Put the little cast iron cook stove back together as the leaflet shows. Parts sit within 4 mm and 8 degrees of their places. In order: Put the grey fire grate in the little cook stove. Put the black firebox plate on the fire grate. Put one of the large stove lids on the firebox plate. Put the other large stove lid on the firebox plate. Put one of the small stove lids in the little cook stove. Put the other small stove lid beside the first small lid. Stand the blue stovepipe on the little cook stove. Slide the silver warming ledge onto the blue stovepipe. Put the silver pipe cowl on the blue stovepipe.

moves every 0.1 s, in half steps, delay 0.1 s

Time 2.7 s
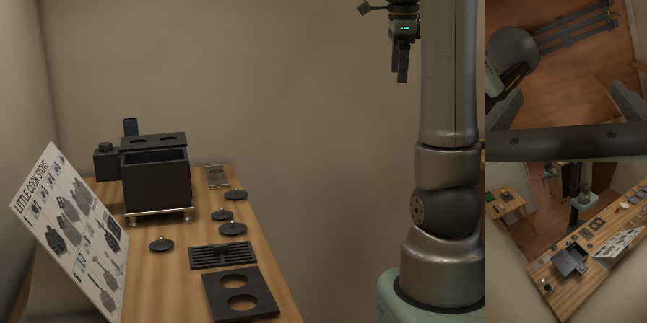C518 R587563588497600504513496599110e582507496

hold
R497502500
R496504498
R479512497
R455524497500498503500
R429538496500496506500
R415546495499496508500
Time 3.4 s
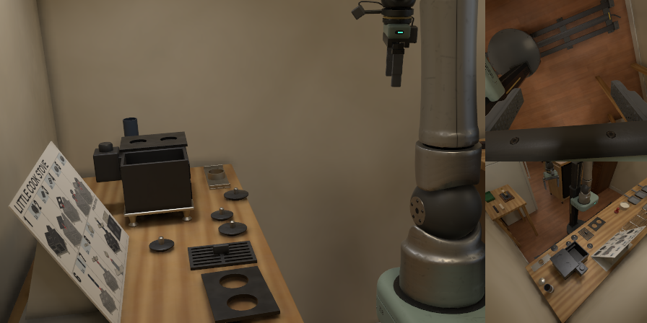C518 R580567588495600504512497599110e581507495

R409550490499496511500
R409552487499496514460
R409552485499494514460
R409554482499492514460
R409554479500492516464
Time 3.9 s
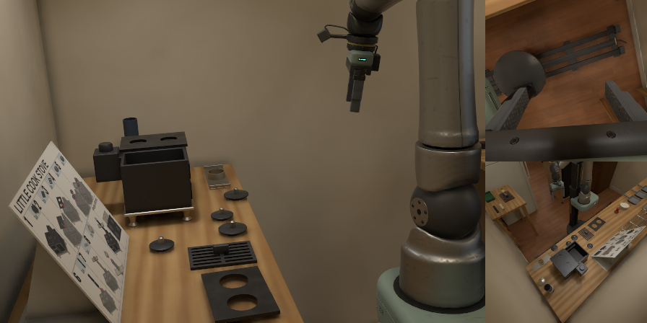C518 R555582585484599503507499600070e579507496

R412554476499494517500
R414554475499494517500
R414554472499492517500
R416554468499492517500
R417556467499492517500
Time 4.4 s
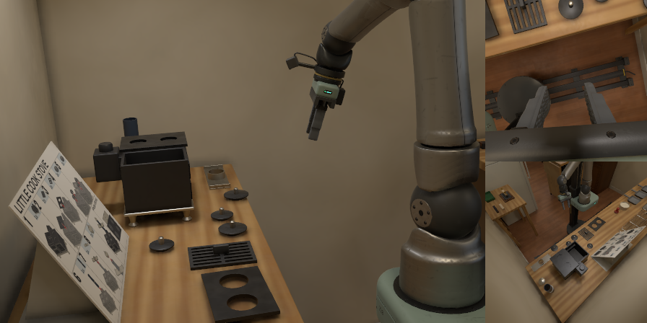C518 R530597578469595500500500600044e575508499

R419556465499492517500
R420558464500494516500
R422558463500494516500
R422558463498492515500
R422560463498494515500e475512538
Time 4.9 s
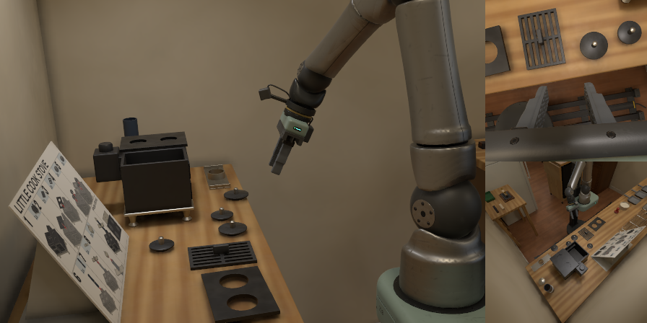C518 R508613568456590497493500600044e569510506

R423562461499494514500
R428560464501494513500
R430560466499494511500
R439554471499496511500
R452544479
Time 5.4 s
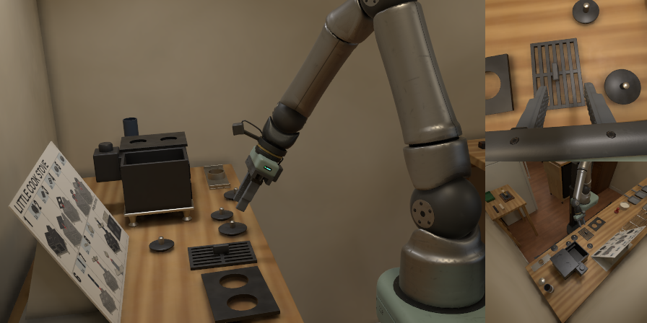C518 R487630558446584493488500599044e560515518

R464532486
R474522491500500503500
R488512495
hold
hold
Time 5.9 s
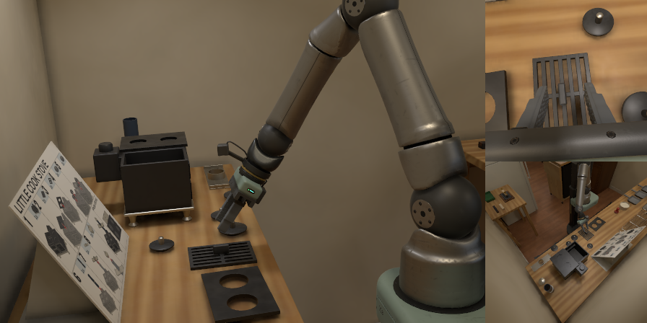C518 R480637555443582493487500599044e556518523

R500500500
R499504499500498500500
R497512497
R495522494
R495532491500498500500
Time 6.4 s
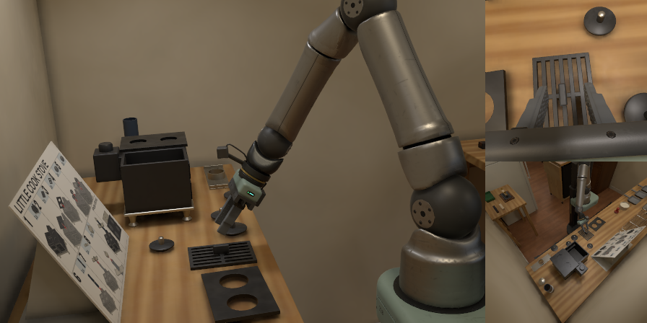C518 R479639555443582492486500599044e555519525

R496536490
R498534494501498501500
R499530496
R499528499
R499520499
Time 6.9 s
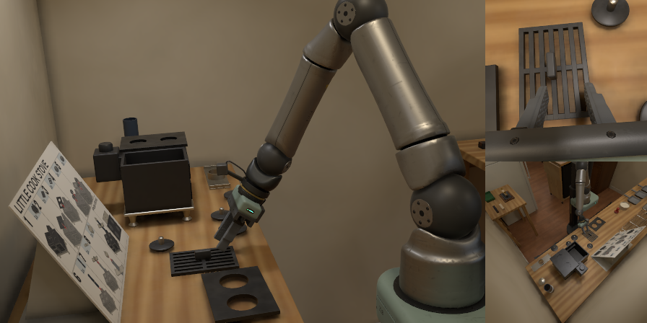C518 R478649553443582492485499599044e553524532

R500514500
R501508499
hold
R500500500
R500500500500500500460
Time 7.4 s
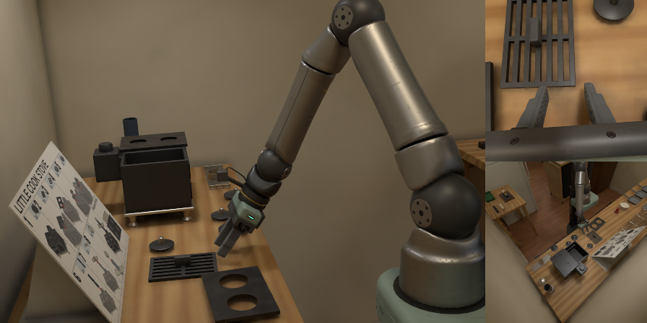C518 R478650553443582492485499599044e553525534

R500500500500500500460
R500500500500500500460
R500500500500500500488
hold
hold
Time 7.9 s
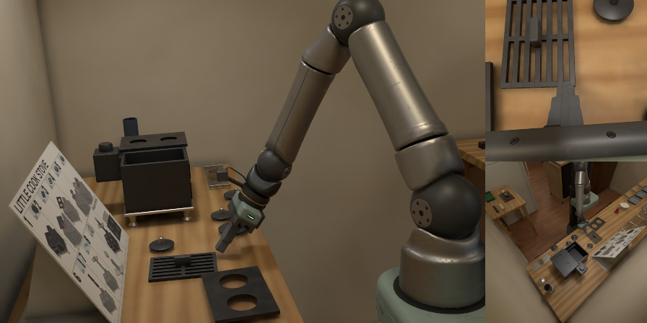C518 R479650553443582492485499599000e553525534

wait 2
R493492495500500500540
R485480489500500500540
R474464480500502500535
R466450474500504500500
R461444468499504499500
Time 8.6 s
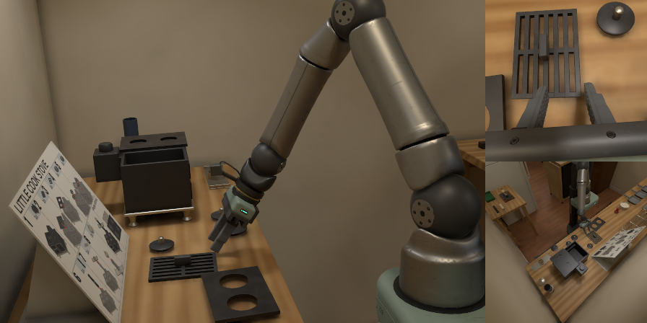C518 R473643549443582493486499599044e552521526

R461446465499506499500
R464464468
R470484476500502500500
R475502484500502500500
R481512493
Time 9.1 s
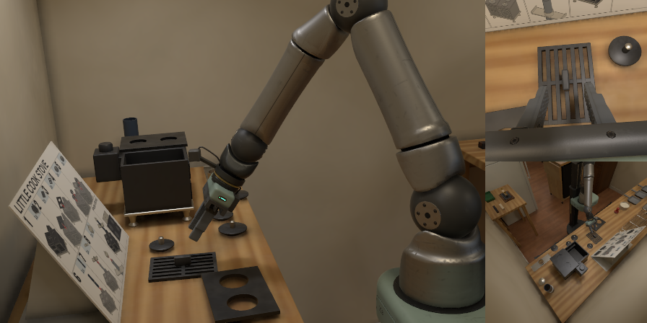C518 R464635541443582494490500599044e549518517

hold
hold
R501500499
hold
R500502500
R497506500
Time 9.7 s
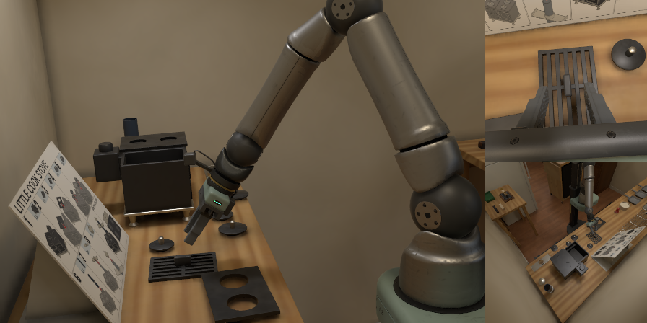C518 R463637541443582494490500599044e548519518

R492512499
R486522499
R483530499
R483534499e489524542
R486532499e494526545
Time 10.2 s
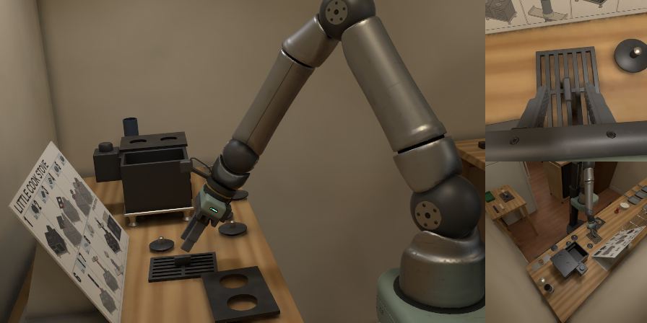C518 R460642541443582494490500599044e545524525

R492530499e496524541
R493528498e498522537
R497522500e502520533
R500516500e504514526
Re503506513
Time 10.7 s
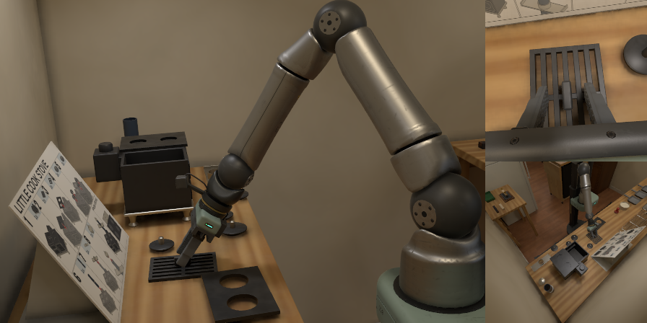C518 R458650541443582494490500599044e544529534

Re501502504
Re500500500
R500500500499500501460e500500500
R500500500499500501460
R500500500500500500470
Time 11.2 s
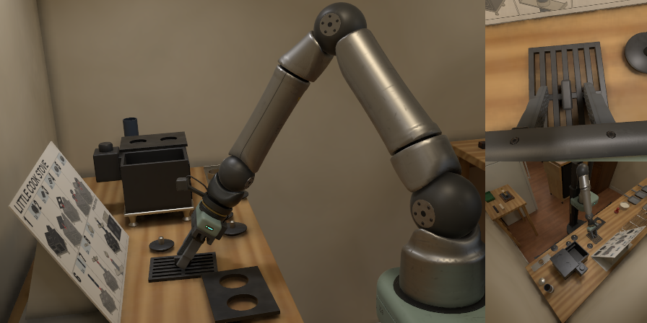C518 R458650541443582494490500600015e545530535

hold
hold
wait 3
R500490500
R500480500
R500458500
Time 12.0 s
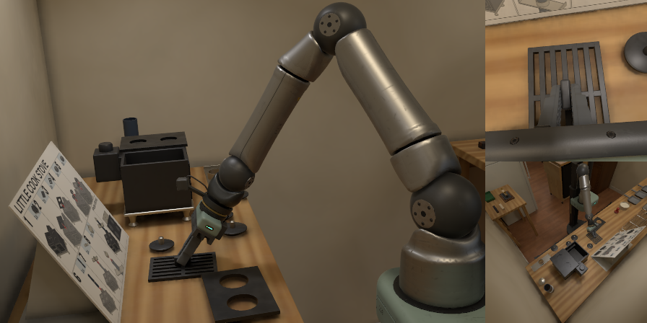C518 R458649541443582494490501600012e544528532

R498438504
R491426514501498501500
R484422527
R478418538500498500500
R473416542
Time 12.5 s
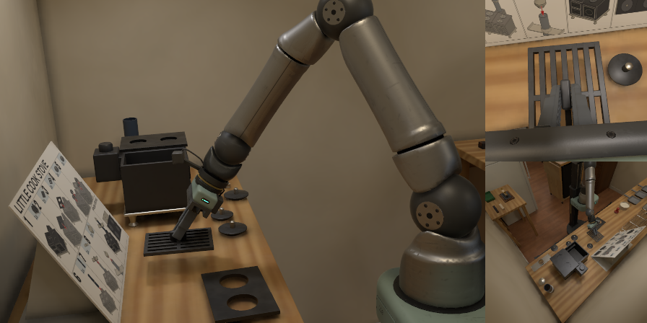C518 R455631545443582493489500599012e544519516

R473416545501498501500
R476416545500496503500
R477412544
R479414540501498501500
R482424532
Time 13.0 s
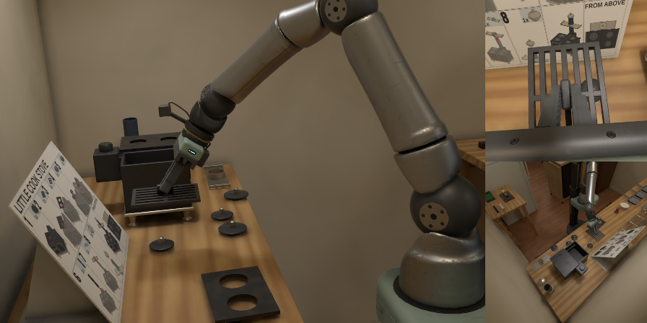C518 R449608557443582492486500599012e545518512

R487440525
R492458518
R495474510499498501500
R498488504
R500494503500500500500
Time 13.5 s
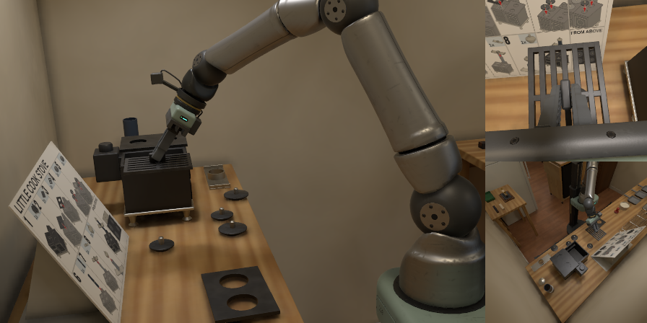C518 R446596562443582491485500599012e545518513

hold
hold
B500499500
B500492500
R500498500 B501480500
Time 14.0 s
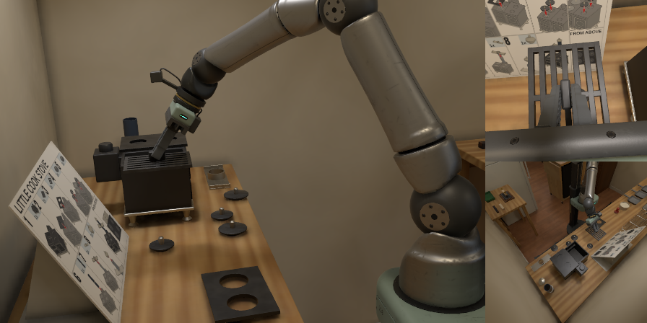C518 R446596563443582491485500599012e545518514

B501465500
B501453501
B501445501
B501441501
B502441501
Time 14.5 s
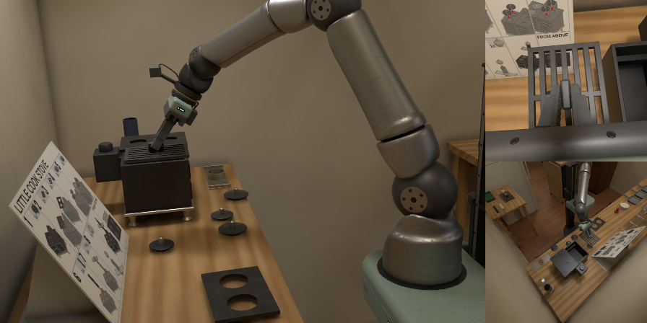C518 R441596592443582491485500599012e541518539

B502446501
B501454500
B500465500
B500479500
B500493500
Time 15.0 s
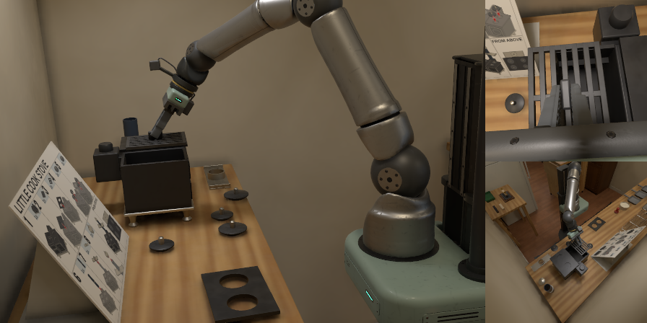C518 R438596612443582491485500599012e537518562

hold
hold
hold
hold
hold
R500502503
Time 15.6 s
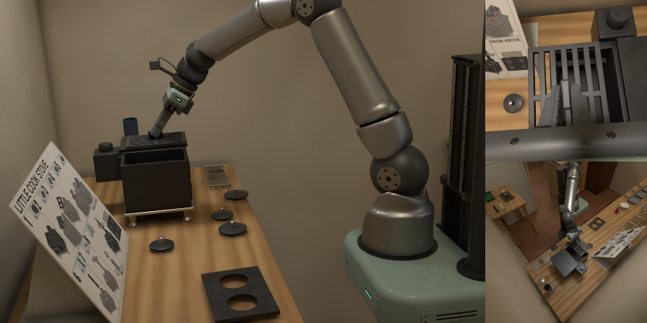C518 R438596611443582491485500599012e537518561

R498504507
R495506512
R492510518
R490520522
R490528525
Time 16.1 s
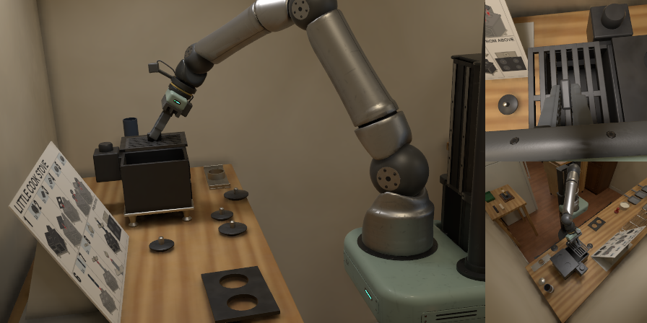C518 R437600615443582491484500599012e534521565

R490528522500502500500
R492524518
R496522511
R501520504
R502518499
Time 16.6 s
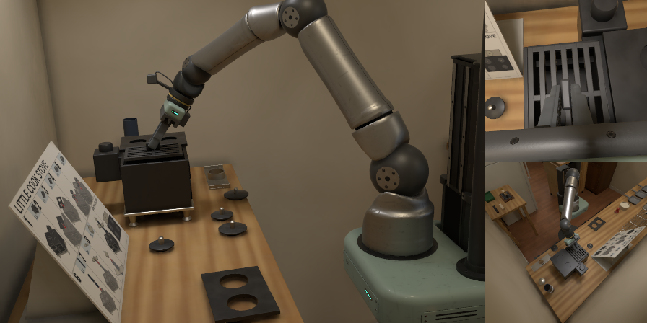C518 R435607619443582491485500599012e531524569

R500516497
R500516500
R500520500
R502526499
R502530499
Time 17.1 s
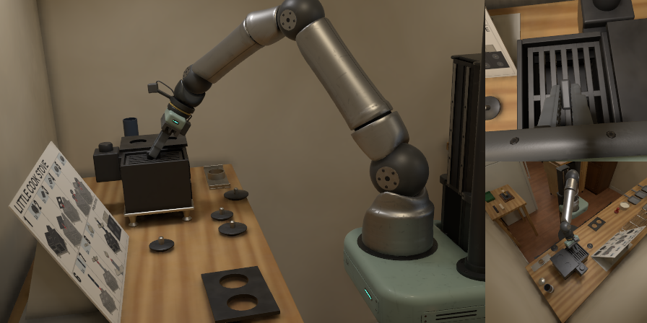C518 R435614619443582491485500599012e529526570

R501526502
R501520502
R501512502
R500508500
R502504499
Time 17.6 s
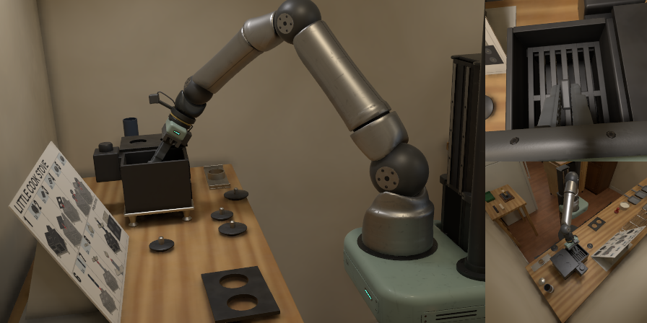C518 R435619619443582491485500599012e528528572

hold
hold
R500498500
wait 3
R500500500500500500532
hold
hold
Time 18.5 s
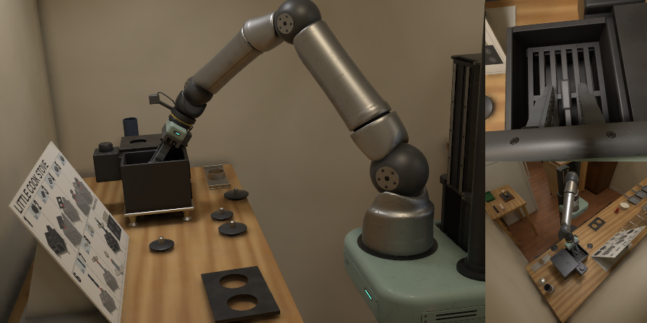C518 R435619619443582492485500599044e528527572

hold
R500498500
R500488497
R500472494500500497500
R502448490500500494500
R502430485502500490500
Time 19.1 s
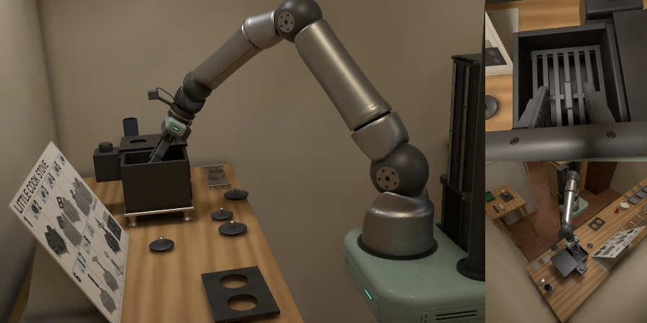C518 R435611617446583492485500599044e529525569

R506424473502498487500
R507426459503498482500
R511434445503500479500
R513446430503500479522
R517460419504498478500
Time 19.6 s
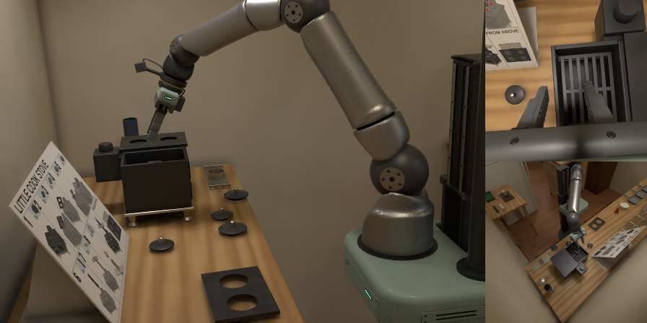C518 R438594605459591493485500599055e532519556

R521474409504498478500
R526486400506498476500
R531496399504500475500
R534508399503500476500
R538516400504498478500
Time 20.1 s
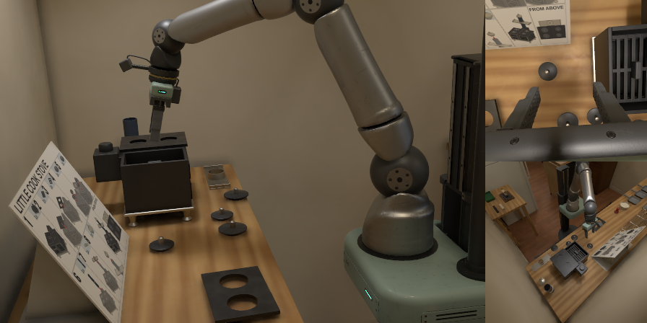C518 R445591578480598497484500599066e537514543

R539520402503498479500
R540526403503498482500
R543530406502498485500
R546534407501498486500
R547540411501498489500
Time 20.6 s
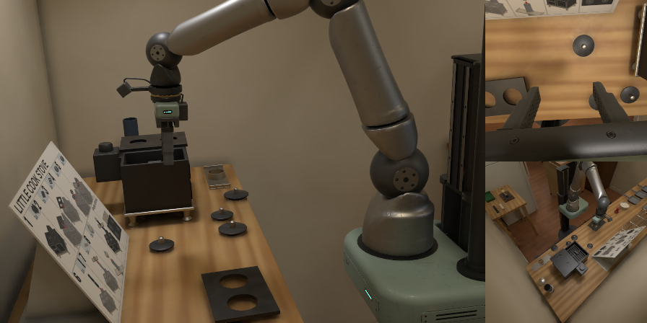C518 R456598551497600500482500598066e543512535

R548542415502498490500
R549544417
R548548421500500497500
R547548429
R544546438499498498500
